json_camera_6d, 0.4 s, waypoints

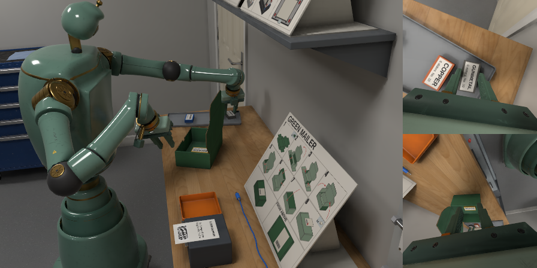R -120 35 1260, 33 57 76, -94 12 32, 33. L 139 -110 1817, -4 70 71, 96 -16 21, 39. Base. Camera 735, -5 -90 -44
{"right": {"position": [-0.120, 0.035, 1.260], "rotation": [-0.086, 0.815, -0.573, -0.940, 0.123, 0.317], "gripper": 0.033}, "left": {"position": [0.139, -0.110, 1.817], "rotation": [-0.260, -0.698, 0.667, 0.965, -0.157, 0.211], "gripper": 0.039}, "base": [0.000, 0.000, 0.000]}

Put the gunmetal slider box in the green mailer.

{"right": {"position": [-0.120, 0.034, 1.260], "rotation": [-0.086, 0.815, -0.573, -0.940, 0.123, 0.317], "gripper": 0.033}, "left": {"position": [0.128, -0.151, 1.782], "rotation": [-0.149, -0.714, 0.685, 0.989, -0.108, 0.102], "gripper": 0.000}, "base": [0.000, 0.000, 0.000]}
